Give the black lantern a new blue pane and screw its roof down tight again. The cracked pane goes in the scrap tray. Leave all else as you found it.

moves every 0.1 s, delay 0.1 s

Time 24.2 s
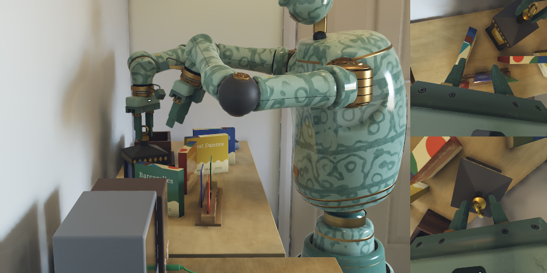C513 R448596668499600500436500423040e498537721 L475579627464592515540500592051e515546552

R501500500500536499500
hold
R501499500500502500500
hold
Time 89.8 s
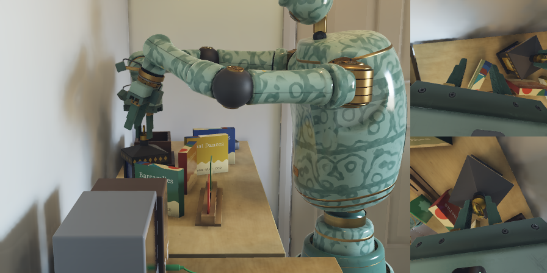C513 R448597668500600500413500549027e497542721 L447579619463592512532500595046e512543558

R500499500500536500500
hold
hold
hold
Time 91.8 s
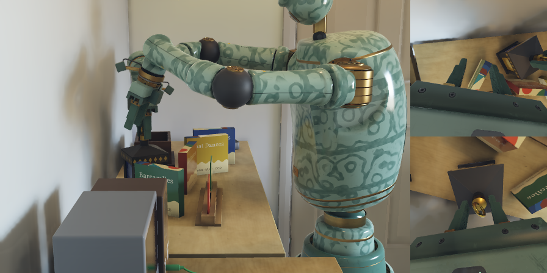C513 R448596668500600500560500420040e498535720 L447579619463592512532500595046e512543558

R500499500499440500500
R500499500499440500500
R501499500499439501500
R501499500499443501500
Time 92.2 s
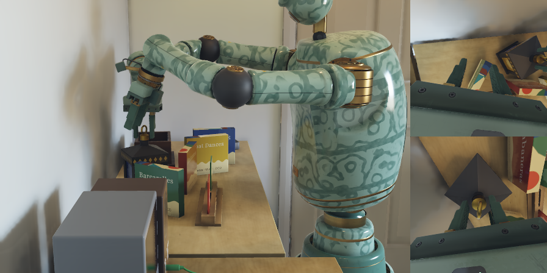C513 R448596668500600500600500495040e498533719 L447579619463592512532500595046e512543558

R500499500500463500500
hold
R501500500500498500500
hold
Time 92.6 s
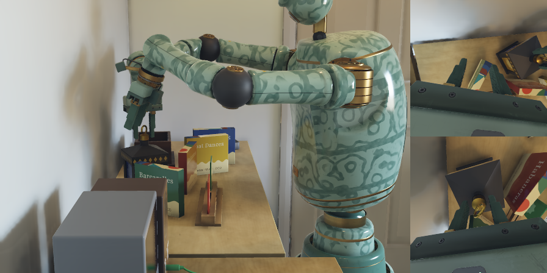C513 R448596668500600500592500538040e498532719 L447579619463592512532500595046e512543558

hold
R501499500500525500484
R501499500500550500500
R500500500501560500500
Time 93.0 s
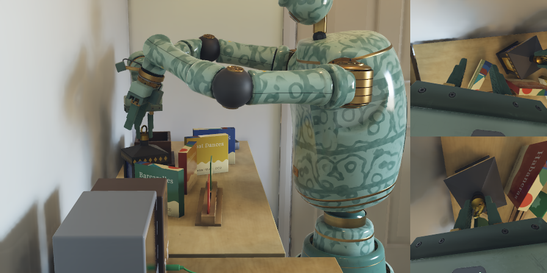C513 R448596668500600500599500515027e498532719 L447579619463592512532500595046e512543558

R500500500501561499500
R500499500500562499500
R500499500500562500500
R500499500501561500500
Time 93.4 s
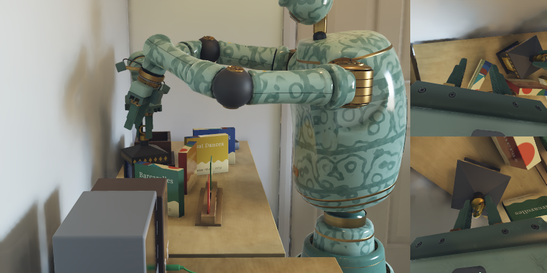C513 R448596668500600500573500432027e498534720 L447579619463592512532500595046e512543558

R500499500501560499500
R500499500500561499500e499508501
R500499500500560500500
R500499500501561500500
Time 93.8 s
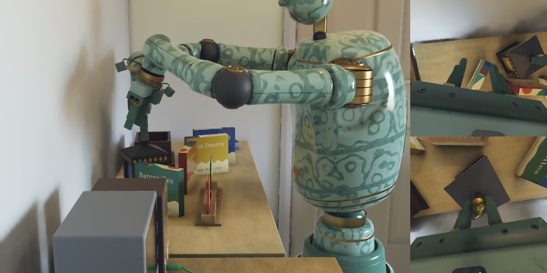C513 R448596668500600500482500402027e498537720 L447579619463592512532500595046e512543558

R500499501501561500500
R500499501501561500500
R500499501501561500500
R500499501501561499500
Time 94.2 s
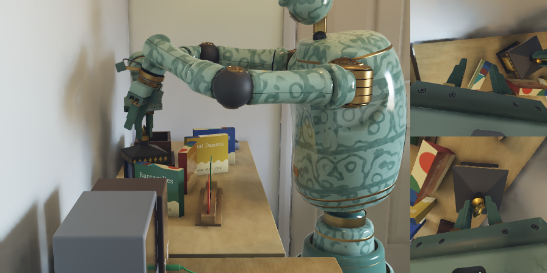C513 R448597668500600500418500443027e497539721 L447579619463592512532500595046e512543558

R500499501501560499500
R500499501501561499500
R500499501501561500500
R500499500501561500500
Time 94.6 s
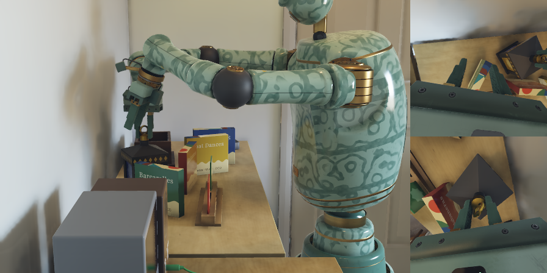C513 R448597668500600500408500539027e497542721 L447579619463592512532500595046e512543558

R500499500500557499500
R500499500500536499500
R500499501500514500500
hold
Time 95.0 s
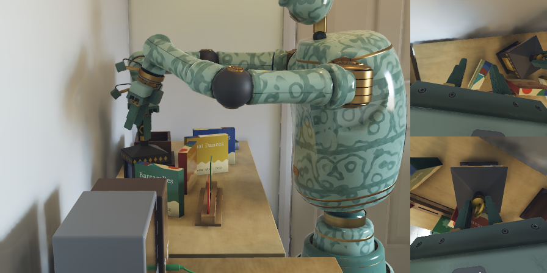C513 R448597668500600500442500581027e497544721 L447579619463592512532500595046e512543558

hold
R500499500500475500513
R500499500500451500500
R501499500499441500500
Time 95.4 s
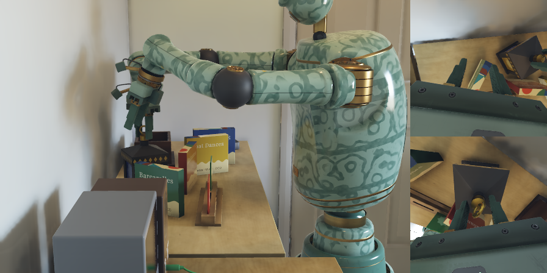C513 R448596668500600500425500566040e497544721 L447579619463592512532500595046e512543558

R501499500499440501500
R501499500500440501500
R501500500500440501500
R501499500499441500500
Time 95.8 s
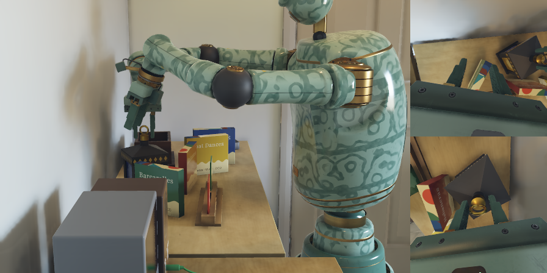C513 R448596668500600500401500484040e497540721 L447579619463592512532500595046e512543558

R501500500499441500500
R500499500500440501500
R501499500500440501500
R501499500500441500500
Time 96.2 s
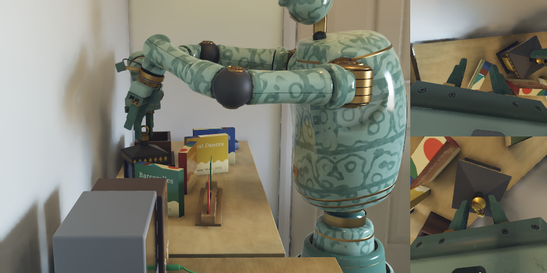C513 R448596668500600500449500414040e498537720 L447579619463592512532500595046e512543558

R501499500499441500500
R500499500499441500500
R500500500499440501500
R501500500499441501500
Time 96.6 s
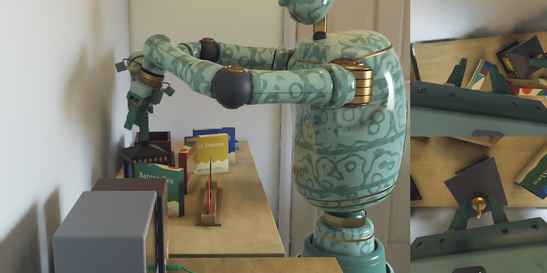C513 R448596668500600500534500406040e498535720 L447579619463592512532500595046e512543558

R501499501499441500500
R501499500500441500500
R501499500500441501500
R501500500499440501500
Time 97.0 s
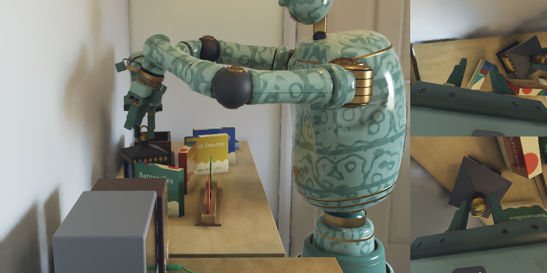C513 R448597668500600500594500465040e498533719 L447579619463592512532500595046e512543558

R500499500499440500500
R500499500499441500500
R501499500499441500500
R501500500500440501500
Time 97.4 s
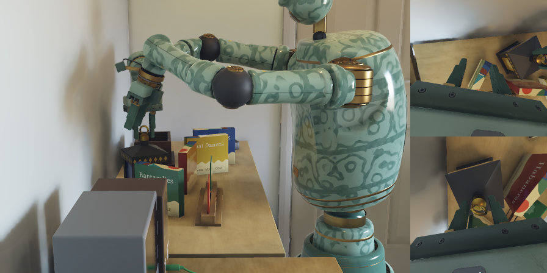C513 R448596668500600500587500549040e498532719 L447579619463592512532500595046e512543558

R501500500500441501500
R501499500499441500500
R500499500499444500500
R500499500500464500500
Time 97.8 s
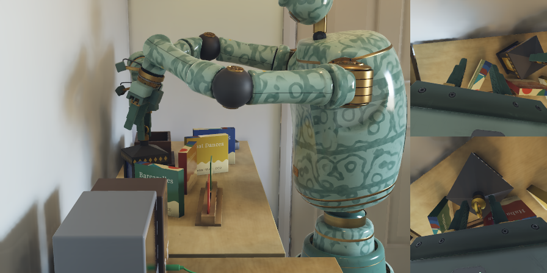C513 R448596668500600500518500598040e498530719 L447579619463592512532500595046e512543558

hold
R501499500500498500500
hold
R501500500500504500484
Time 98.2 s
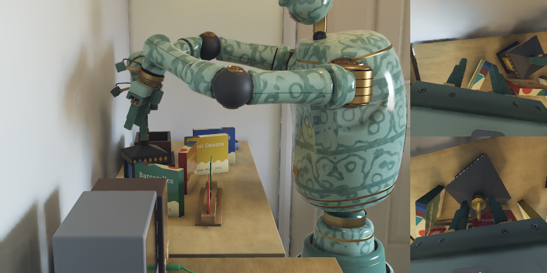C513 R448596668500600500497500600040e498530718 L447579619463592512532500595046e512543558

R501500500500525500500
R500499500501547500500
R500499501501557500500
R500499500501559500500
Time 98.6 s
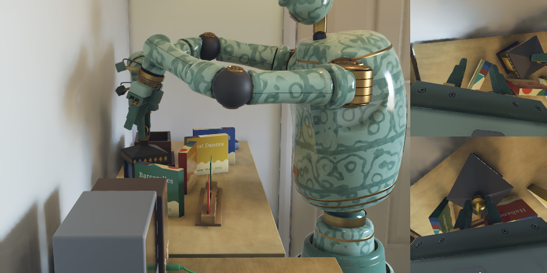C513 R448597668500600500541500591027e498531718 L447579619463592512532500595046e512543558

R500499500501560500500
R500499500501560500500
R500499501501560499500
R500499501501559499500e499507501
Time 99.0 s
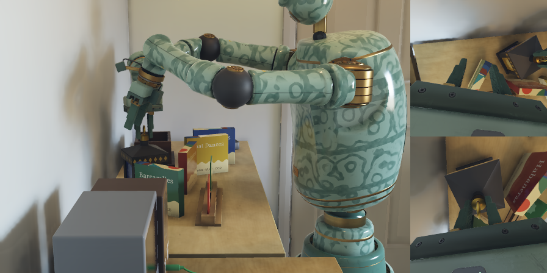C513 R448597668500600500596500527027e498532719 L447579619463592512532500595046e512543558

R500499501501559500500
R500499500501560500500
R500499500501559500500
R500499500500559500500
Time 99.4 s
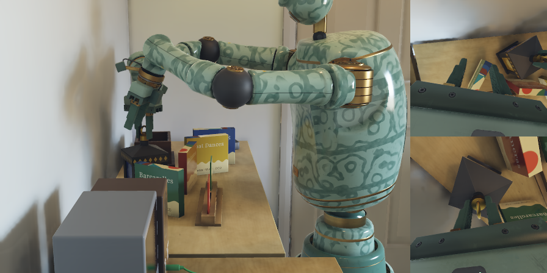C513 R448597668500600500582500443027e498534719 L447579619463592512532500595046e512543558

R500499500500559500500
R500499500501560500500
R500499500501559499500
R500499500500559500500
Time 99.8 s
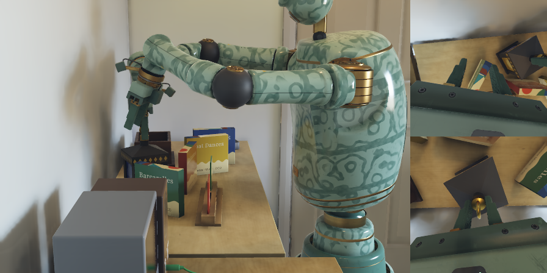C513 R448597668500600500509500400027e498536720 L447579619463592512532500595046e512543558

R500499500500559500500
R500499500501559500500
R500499500501559499500
R500499500501559499500
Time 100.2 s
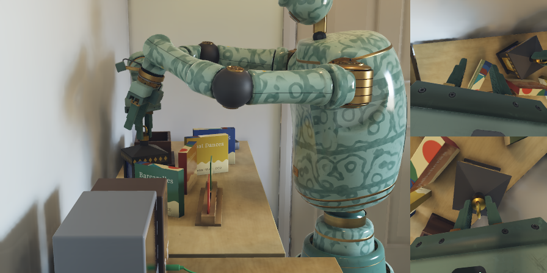C513 R448597668500600500430500429027e497538720 L447579619463592512532500595046e512543558

R500499500501560500500
R500499500501560500500
R500499500500559500500
R500499500500559500500
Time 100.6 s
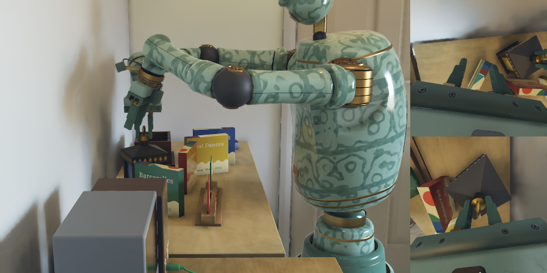C513 R448597668500600500400500508027e497540721 L447579619463592512532500595046e512543558

R500499500500559499500
R500499500500555499500
R500499501500535499500
R500499501500513500500
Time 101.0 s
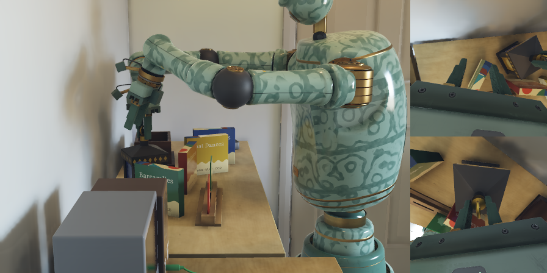C513 R448597668500600500439500579027e497544721 L447579619463592512532500595046e512543558

hold
R500499501500500500500
R500499501500496500513
R500499501500475500500
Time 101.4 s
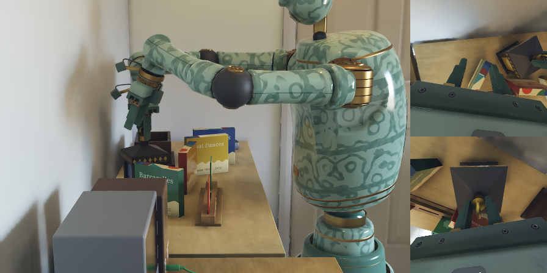C513 R448597668500600500440500580027e497544721 L447579619463592512532500595046e512543558

R500499501500453500500
R501499500500442500500
R501499499499441500500
R501500499499441500500
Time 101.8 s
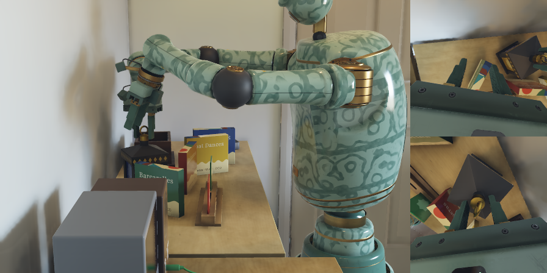C513 R448597668500600500404500526040e497542721 L447579619463592512532500595046e512543558

R501500500499441501500
R501499500499441501500
R501499500500441501500
R501499500500441501500
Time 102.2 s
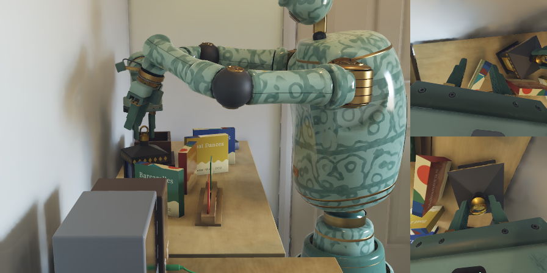C513 R448597668500600500418500443040e497539721 L447579619463592512532500595046e512543558

R501499500500441500500
R500499500499441500500
R500499500499441500500
R501500500499441501500
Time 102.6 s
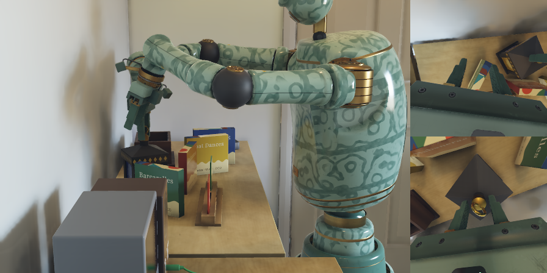C513 R448597668500600500491500400040e498536720 L447579619463592512532500595046e512543558

R501500500499440501500
R501499500499440500500
R500499500500441501500
R501499500499440501500
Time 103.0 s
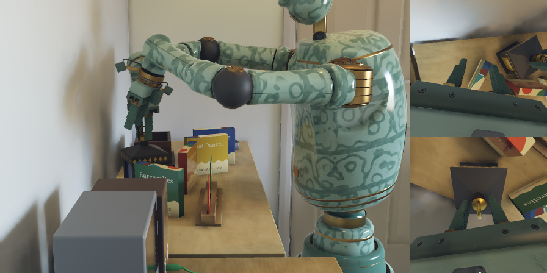C513 R448597668500600500578500437040e498534719 L447579619463592512532500595046e512543558

R501499501499440500500
R501499501499440500500
R500499500500441501500
R501500500500441501500
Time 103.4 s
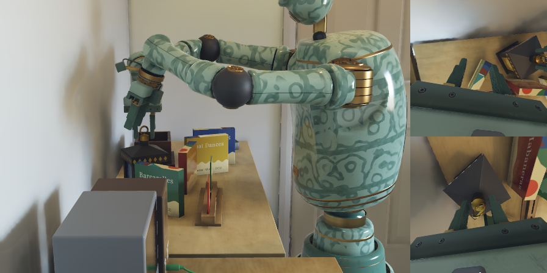C513 R448597668500600500600500510040e498532719 L447579619463592512532500595046e512543558

R501500500499442500500
R500500500499441500500
R500499500499441500500
R501499500500441500500
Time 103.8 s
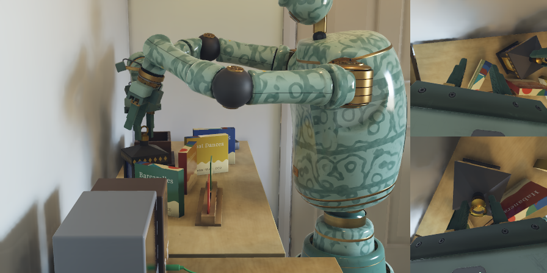C513 R448597668500600500557500582040e498531719 L447579619463592512532500595046e512543558

R501499500500444501500
R501499500500464501500
R501499500500487500500
hold
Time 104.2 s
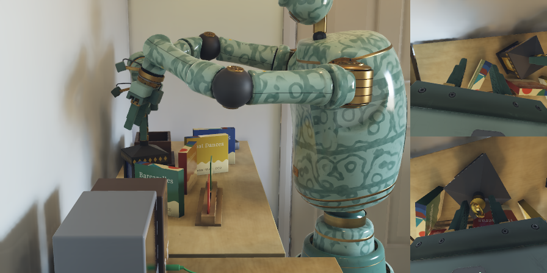C513 R448597668500600500496500600040e498530718 L447579619463592512532500595046e512543558

hold
R500500500500524500484
R500500500500548500500
R501499500500558500500
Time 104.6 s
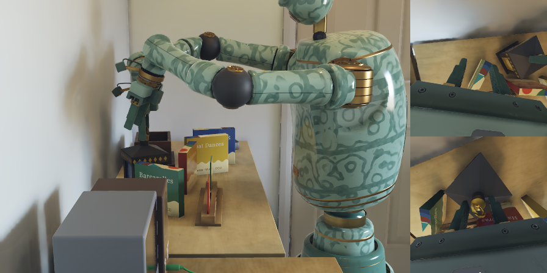C513 R448597668500600500519500598040e498530718 L447579619463592512532500595046e512543558

R501499500501559500500
R501499500501559499500
R501500500500559500500
R501499500500558500500
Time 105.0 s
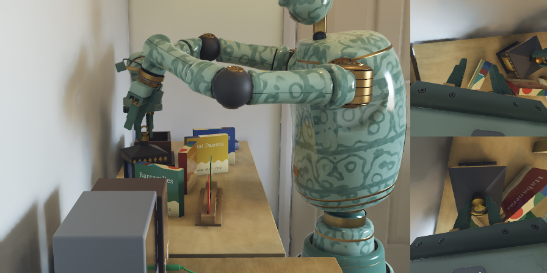C513 R448597668500600500587500549028e498531718 L447579619463592512532500595046e512543558

R501499500501558500500
R500499500501558500500e499507501
R500499500500559499500
R500499500500559500500
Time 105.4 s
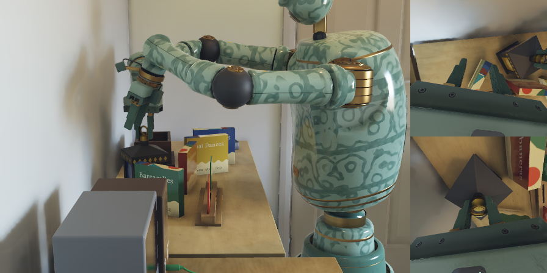C513 R448597668500600500594500466028e498533719 L447579619463592512532500595046e512543558

R500499500500559500500
R500499500500559499500
R500499501500558499500
R499499501501559500500
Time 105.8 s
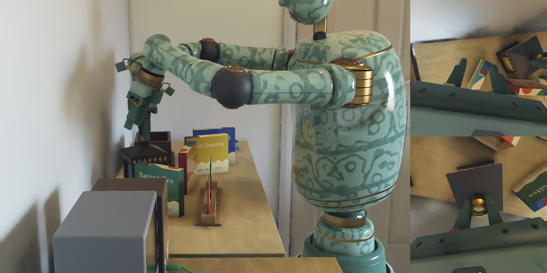C513 R448597668500600500535500406028e498535720 L447579619463592512532500595046e512543558

R499499501501559500500
R499499501501559500500
R499499501501558499500
R500499501501559499500
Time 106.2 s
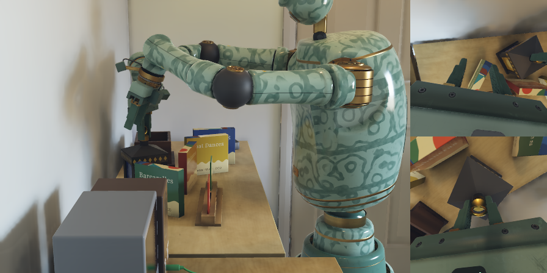C513 R448597668499600500452500412028e498537720 L447579619463592512532500595046e512543558

R500500501501555499500
R500500501500535500500
R500499501500514499500
hold
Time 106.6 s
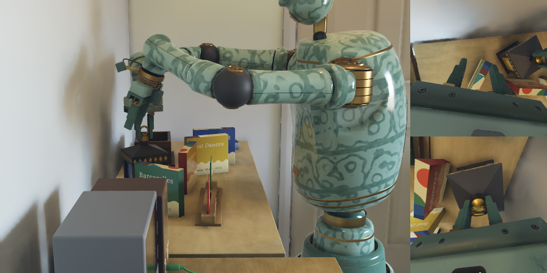C513 R448597668499600500409499458028e497539721 L447579619463592512532500595046e512543558

hold
hold
R500499501500475500512
R500499501500451500500
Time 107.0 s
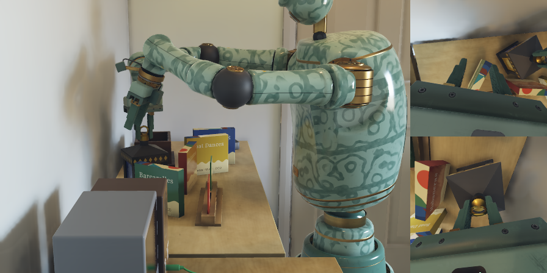C513 R448597668499600500410499456031e497539721 L447579619463592512532500595046e512543558

R501500501500441500500
R501499500500440500500
R501499500500440500500
R501499500499441500500
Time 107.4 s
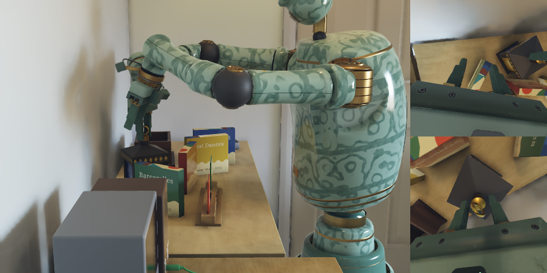C513 R448597668500600500475500403040e498537720 L447579619463592512532500595046e512543558

R501500500499440501500
R501500500499441501500
R501499500499441500500
R500499500500441500500
